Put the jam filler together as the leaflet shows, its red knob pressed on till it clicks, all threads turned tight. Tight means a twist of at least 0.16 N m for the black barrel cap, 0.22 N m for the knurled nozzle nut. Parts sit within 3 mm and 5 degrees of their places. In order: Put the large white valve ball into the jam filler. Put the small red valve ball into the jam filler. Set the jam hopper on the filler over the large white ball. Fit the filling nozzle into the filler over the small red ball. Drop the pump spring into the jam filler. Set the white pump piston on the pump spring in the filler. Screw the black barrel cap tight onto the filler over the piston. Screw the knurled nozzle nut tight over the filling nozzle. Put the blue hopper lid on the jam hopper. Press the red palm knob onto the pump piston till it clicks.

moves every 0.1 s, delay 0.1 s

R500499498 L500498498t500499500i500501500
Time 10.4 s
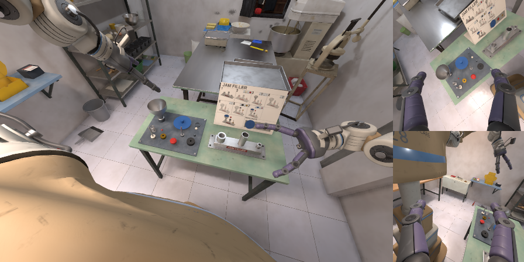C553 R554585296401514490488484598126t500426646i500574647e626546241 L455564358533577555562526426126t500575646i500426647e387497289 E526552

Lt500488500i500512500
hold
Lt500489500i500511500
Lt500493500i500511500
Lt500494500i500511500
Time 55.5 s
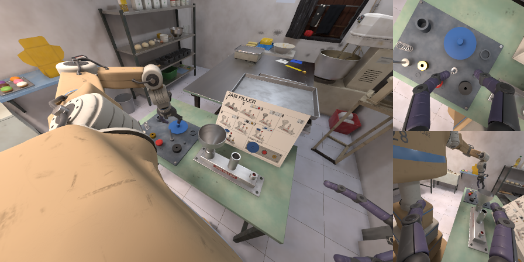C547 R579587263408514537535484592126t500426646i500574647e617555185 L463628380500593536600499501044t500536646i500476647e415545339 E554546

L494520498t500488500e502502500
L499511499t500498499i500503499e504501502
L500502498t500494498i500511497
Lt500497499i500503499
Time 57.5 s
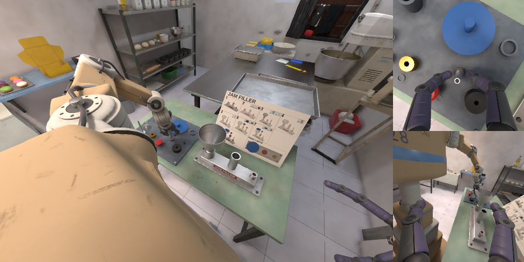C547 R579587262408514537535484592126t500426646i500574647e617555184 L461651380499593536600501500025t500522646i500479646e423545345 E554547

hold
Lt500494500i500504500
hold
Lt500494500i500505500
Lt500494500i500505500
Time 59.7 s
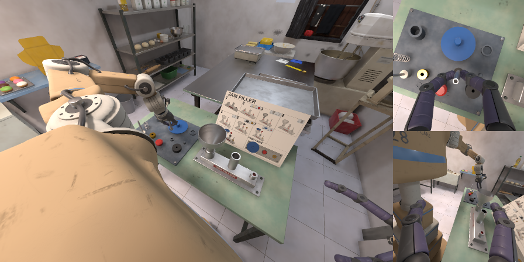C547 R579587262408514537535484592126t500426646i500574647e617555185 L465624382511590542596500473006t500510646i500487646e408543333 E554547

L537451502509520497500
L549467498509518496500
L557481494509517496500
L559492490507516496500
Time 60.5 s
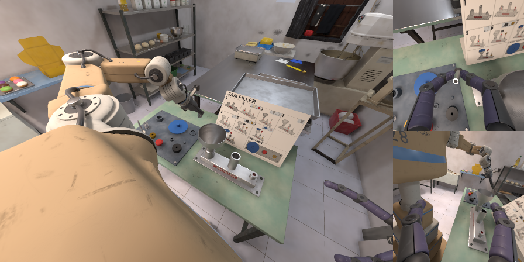C547 R579587262408514537535484592126t500426646i500574647e617555184 L510606377544578545569503427006t500510646i500487646e427541347 E554547

L553488468500516500500e545491519
L551484463499515501500e551485518
L546482460498512503500
L543480455497511505500
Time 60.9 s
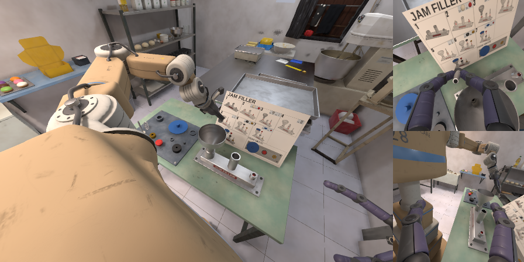C547 R579588262408514537535484592126t500426646i500574647e616555184 L533601364553578533551503414006t500510646i500487646e448536355 E554547

L541478452497509506500e564472501
L538479452497507506500e564470493
L537481450497506507500e564467485
L535490450497505507500e561472479
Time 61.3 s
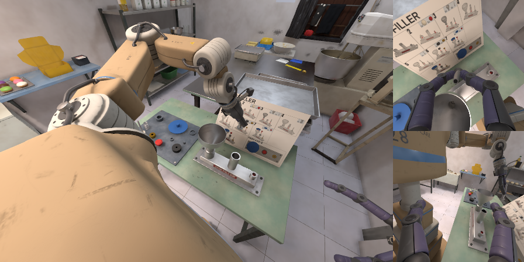C547 R579587262408514537535484592126t500426646i500574647e616555184 L551593343549584523539503408006t500510646i500487646e475522352 E554547

L533501452497505507500e558483475
L529518456497504507500
L522535463497504507500
L513548472498503506500
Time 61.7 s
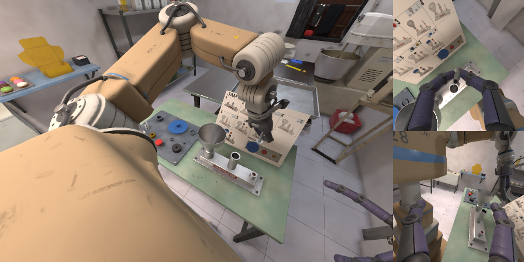C547 R579587262408514537535484592126t500426646i500574647e616555184 L565598324540590517533503406006t500510646i500487646e499521343 E554547

L507554480498502505500
L503557486498502504500
L500553491499502503500
L499542496
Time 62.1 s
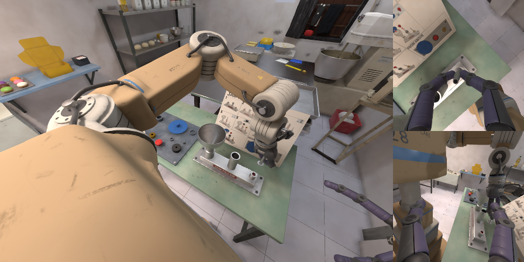C547 R579587262408514537535484592126t500426646i500574647e616555184 L568621316533593513530503404006t500510646i500487646e508536339 E554547

L498530498
L498516500
hold
hold
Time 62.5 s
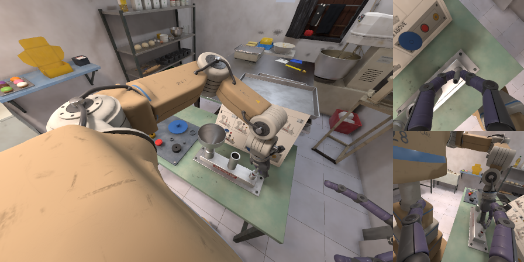C547 R579587262408514537535484592126t500426646i500574647e616555184 L568633315533594513529503404006t500510646i500487646e509542338 E554547

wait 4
L498498500
hold
hold
hold
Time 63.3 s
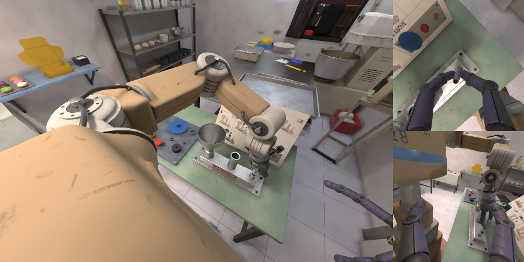C547 R579587262408514537535484592126t500426646i500574647e616555184 L568633315533594513529503404006t500510646i500487646e509542338 E554547

L498500500499500501500
L497502500
L498504500
L498506500
L499507499
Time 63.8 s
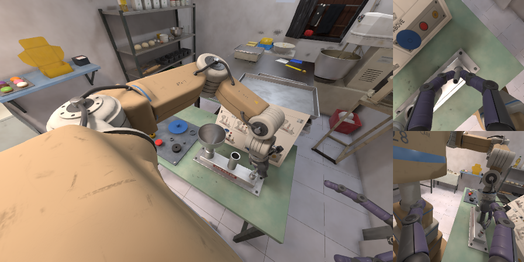C547 R579587262408514537535484592126t500426646i500574647e616555184 L568634316532594512529502404006t500510646i500487646e509543338 E554547

L499506499
hold
L498500500
hold
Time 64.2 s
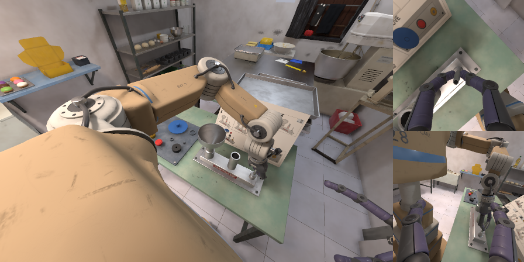C547 R579587262408514537535484592126t500426646i500574647e616555184 L568637316532594512529502404006t500510646i500487646e509545338 E554547

hold
Lt500491496i500515493
Lt500497499i500505498
Lt500501500i500499500
Lt500503500i500497500
Lt500505500i500495500
Lt500519500i500483500
Li500486500
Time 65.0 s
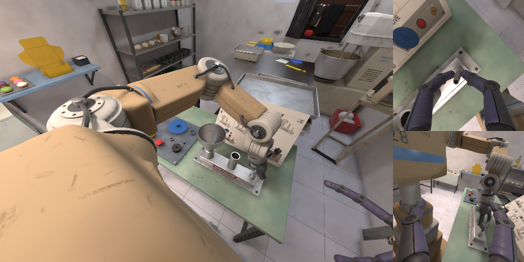C547 R579587262408514537535484592126t500426646i500574647e616555184 L567637316532594512529502404014t500515646i500484646e509545338 E554547

L499498499t500512500
hold
hold
L499497500
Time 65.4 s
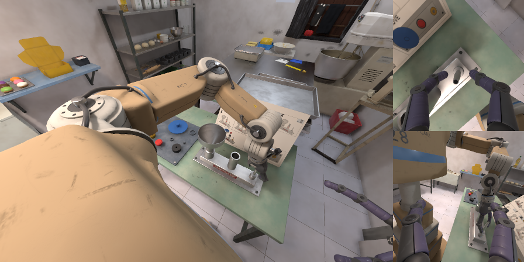C547 R579587262408514537535484592126t500426646i500574647e616555184 L567637315532594512529502404042t500530646i500471646e509545338 E554547

L499486500500499500500
L499472501500499499500
L499459503500497499500
L498449506501495498500
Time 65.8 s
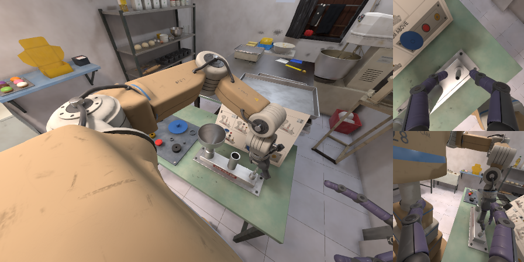C547 R579587262408514537535484592126t500426646i500574647e616555184 L568626316533594513531502405042t500530646i500471646e508538339 E554547

L495444510501493497500
L492443517502491496500e484460505
L485450526502490496500e477462507
L479459535502490496500e468465510
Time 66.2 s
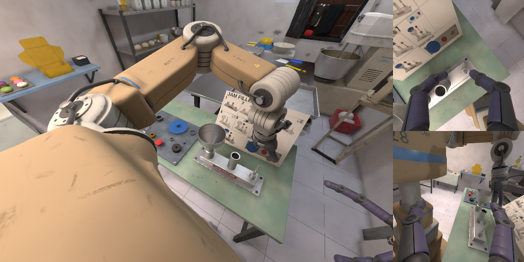C547 R579587262408514537535484592126t500426646i500574647e616555184 L564603324536591519543502410042t500530646i500471646e500522342 E554547

L472474543502490496500e461479515
L468489547502490496500e458496519
L465501549503490496500
L464507548503491496500
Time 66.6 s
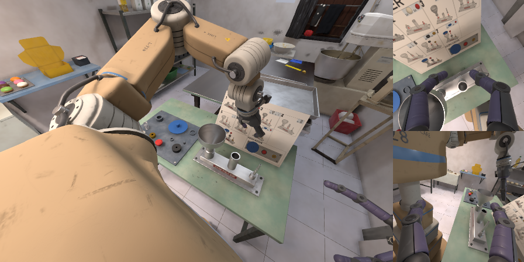C547 R579588262408514537535484592126t500426646i500574647e616555184 L551597344539588528556502417042t500530646i500471646e481518350 E554547

L461511547503491497500
L460511544503491497500
L457511541503492497500
L454511538503492498500
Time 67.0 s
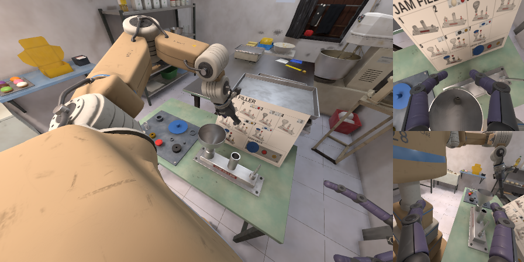C547 R579588262408514537535484592126t500426646i500574647e616555184 L534603364539585536566501425042t500530646i500471646e458527355 E554547

L452511535502492498500
L450511532501492499500
L448510529500492500500
L446508527500491501500
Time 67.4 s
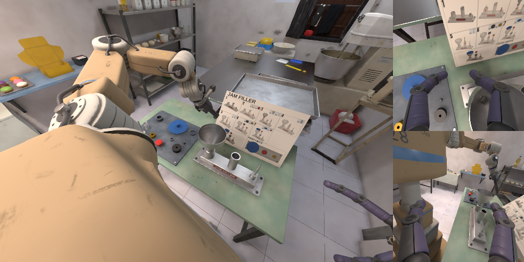C547 R579587262408514537535484592126t500426646i500574647e617555184 L512608379536584541574501433042t500530646i500471646e434536351 E554547

L445507524499490501500
L444506521498489502500
L443504519497488502500
L443504518496487503500e476514482
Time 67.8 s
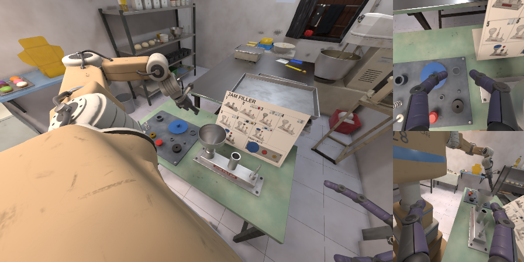C547 R579587262408514537535484592126t500426646i500574647e617555184 L488611388528586543584501446042t500530646i500471646e418543341 E554547

L441504518495486503500
L442503516495485503500
L441502515495484503500e488499489
L442502514495484503500e492491493
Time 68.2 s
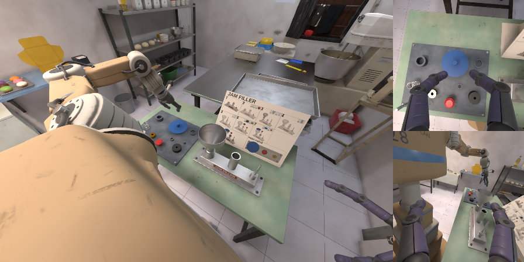C547 R579587262408514537535484592126t500426646i500574647e617555184 L462613396515590541594500465042t500530646i500471646e410547334 E554547

L441502514494484502500e493486495
L440502513494483502500e496486498
L442504512495482502500
L444510511495482501500
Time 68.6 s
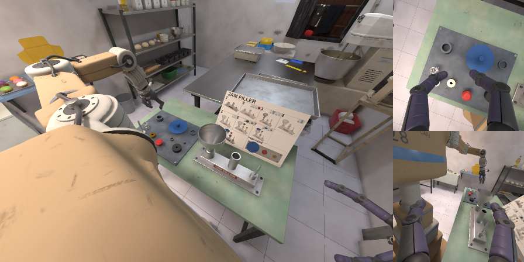C547 R579587262408514537535484592126t500426646i500574647e617555184 L435616402504594534599500490042t500530646i500471646e407542332 E554547

L451523510495481500500
L459536508495481500500
L471544505496482501500
L484545503497485500500
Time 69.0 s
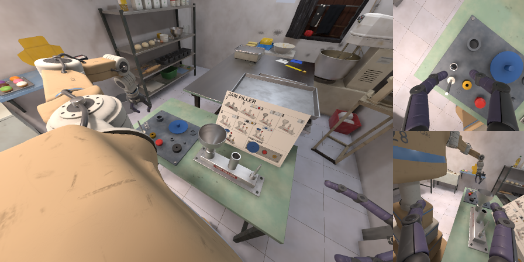C547 R580587262408514537535484592126t500426646i500574647e617555184 L417631405496596526598499518042t500530646i500471646e412543337 E554547

L494537501499491500500
L498526499500496501500
L500514497
hold
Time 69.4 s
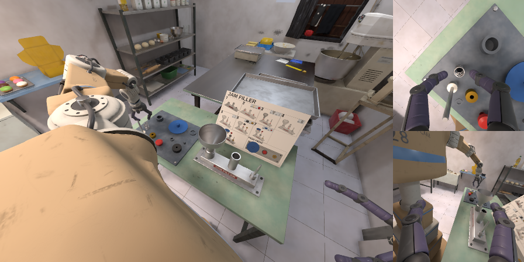C547 R580587262408514537535484592126t500426646i500574647e617555184 L415643405493597524596500526042t500530646i500471646e418544342 E554547

hold
hold
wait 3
L501498498
hold
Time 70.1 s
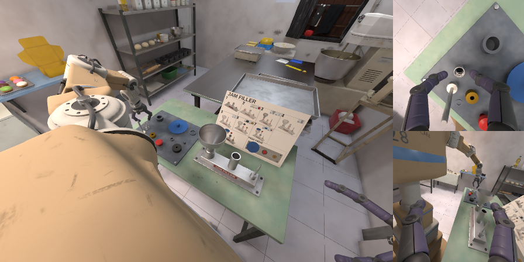C547 R580587262408514537535484592126t500426646i500574647e617555184 L415643405493597524597500526042t500530646i500471646e418544342 E554547

L501497498
hold
L500498498
L500500498
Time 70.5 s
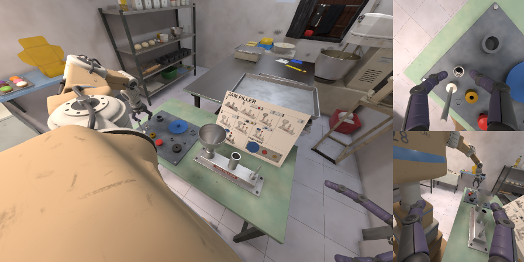C547 R580587262408514537535484592126t500426646i500574647e617555184 L415643405493597524597500526042t500530646i500471646e418544342 E554547

L500508498501500499500
L500516498
L500518498
L500515498
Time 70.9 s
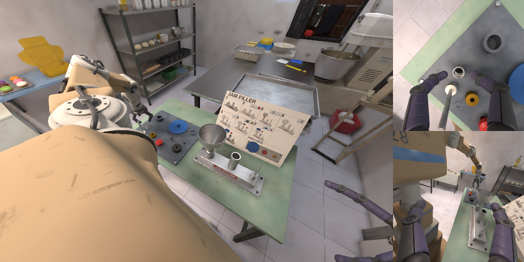C547 R580587262408514537535484592126t500426646i500574647e617555184 L415649405494597525597499526042t500530646i500471646e421546344 E554547

L500508498
hold
hold
hold
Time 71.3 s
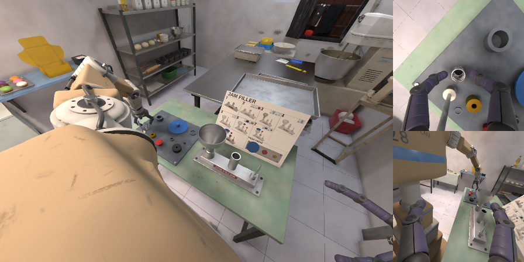C547 R580587262408514537535484592126t500426646i500574647e617555184 L415652405494597525596499526042t500530646i500471646e423547344 E554547

Lt500495500i500504500
hold
Lt500495500
Lt500495500i500504500
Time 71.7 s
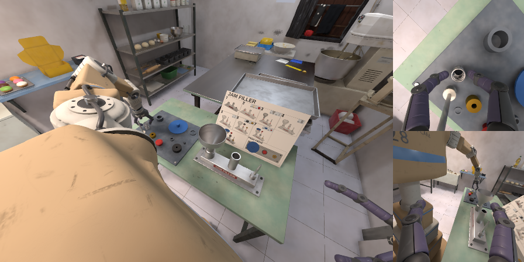C547 R580587262408514537535484592126t500426646i500574647e617555184 L415652405494597525597499526034t500525646i500474646e423547344 E554547

Lt500495500i500504500
Lt500495500i500504500
Lt500495500i500504500
Lt500495500i500504500
Lt500499500i500501500
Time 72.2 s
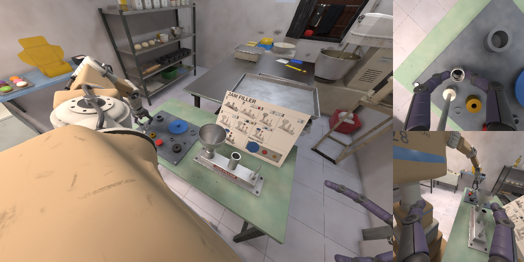C547 R580587262408514537535484592126t500426646i500574647e617555184 L415652405494597525597499526025t500519646i500478646e423547344 E554547

Lt500496498i500507498
Lt500492497i500513496
Lt500490496i500515495
Lt500490496i500515495
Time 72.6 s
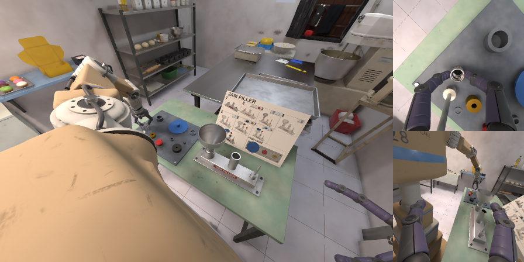C547 R580587262408514537535484592126t500426646i500574647e617555184 L415652405494597525596499526023t500518646i500479646e423547344 E554547

hold
hold
L502486498501502500500
L504473497501505500500
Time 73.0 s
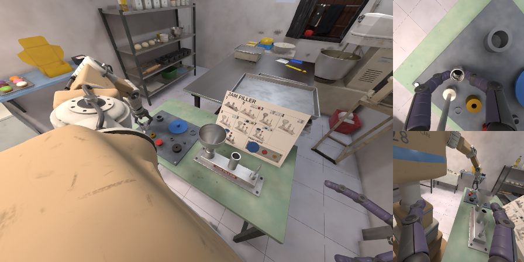C547 R580587262408514537535484592126t500426646i500574647e617555184 L416652405494597525597499526022t500518646i500479646e421546343 E554547

L511467495501512500500
L521465493501519501500
L535468490502522501500
L546474487503523500500
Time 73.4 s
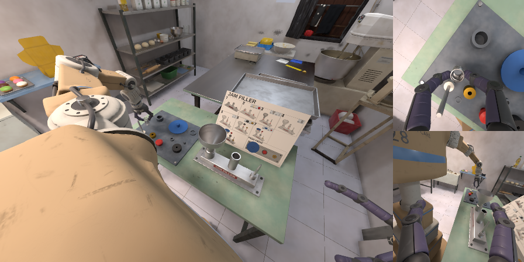C547 R580587262408514537535484592126t500426646i500574647e617555184 L423638403499596528600500505022t500518646i500479646e412542336 E554547

L553478485503521499500
L556480485503520499500
L556481485503518499500
L557481485503516498500
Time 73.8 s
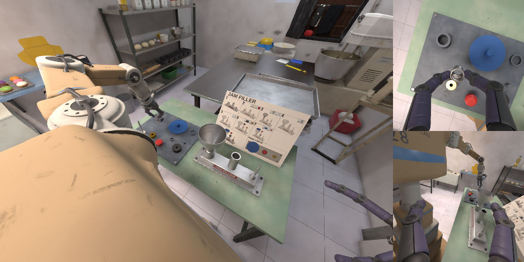C547 R580587262408514537535484592126t500426646i500574647e617555184 L446629398509594532596500473022t500518646i500479646e411541335 E554547

L557481485503515498500
L556481486503514498500
L557480486503513498500
L556480485502513498500
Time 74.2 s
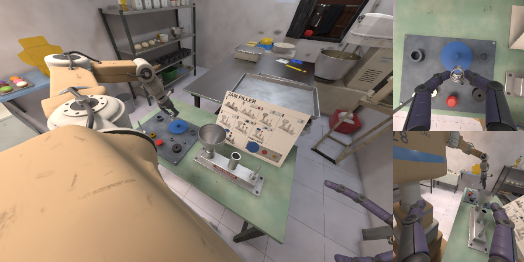C547 R579587262408514537535484592126t500426646i500574647e617555184 L471621393518592534588500453022t500518646i500479646e417541341 E554547

L556478484502513498500
L556477483502513498500
L553476481501514498500
L551474478500515499500
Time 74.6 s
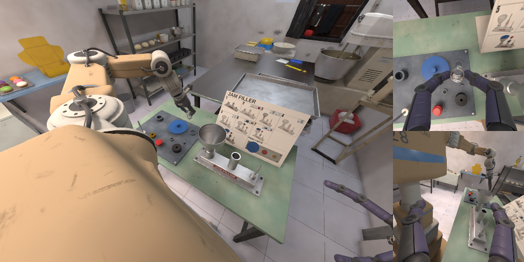C547 R579587262408514537535484592126t500426646i500574647e617555184 L496612386527591532577500436022t500518646i500479646e429541348 E554547

L547473474500515499500
L546472470500516499500
L541472465499517501500e534484509
L539470460498517502500e537473507
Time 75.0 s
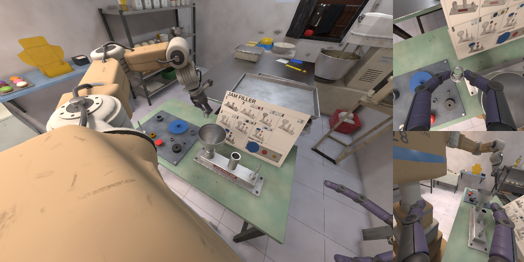C547 R579587262408514537535484592126t500426646i500574647e617555184 L517601375535590525560499420022t500518646i500479646e443537354 E554547

L535470458498516502500e535468503
L533472455498516503500e536463499
L531473453498515504500e538458494
L530474453498514504500e537457489
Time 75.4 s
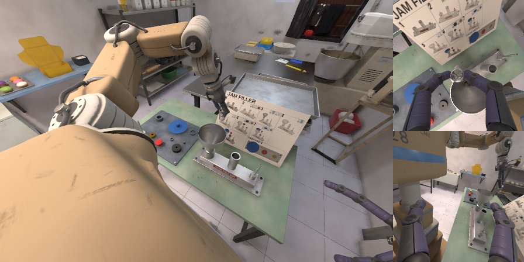C547 R579587262408514537535484592126t500426646i500574647e616555184 L532589357535592514539499408022t500518646i500479646e458521353 E554547

L527480456498512504500e537467487
L524489461498510504500e536480489
L519505467498508503500e532494493
L514520472498508503500
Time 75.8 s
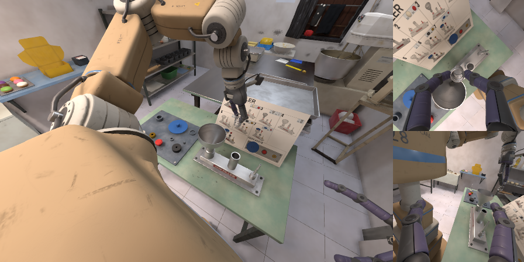C547 R579587262408514537535484592126t500426646i500574647e616555184 L544583339531595507523499403022t500518646i500479646e472511349 E554547

L505537479499508504500
L500547484499508504500
L497550488499506503500
L497547492499504502500
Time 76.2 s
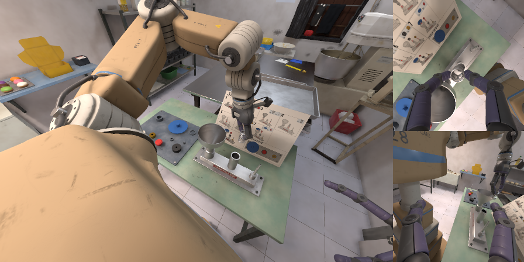C547 R579587262408514537535484592126t500426646i500574647e616555184 L546601331525597502512499401022t500518646i500479646e482519350 E554547

L497537495500503500500
L498528497
L499514498
L499503499500500500500
